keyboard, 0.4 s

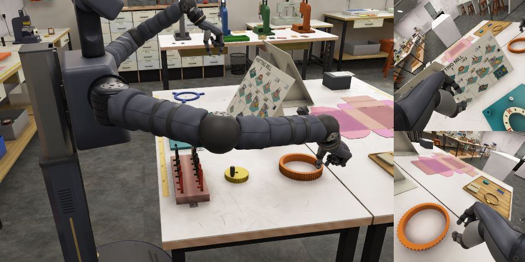R 378 559 951, -15 94 30, 89 0 45, 9, tips 15 30 124, 15 64 125, 6 44 74, -10 40 66, -21 39 59. L 65 312 1485, 0 100 -8, -100 0 -4, 10, tips 15 -29 124, 16 -64 125, 6 -44 74, -10 -40 66, -22 -39 60. Base. Camera 629, -1 41 91, 100 3 0

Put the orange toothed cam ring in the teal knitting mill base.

R> f7 s1 e1 L> d41 s108 k3 q6
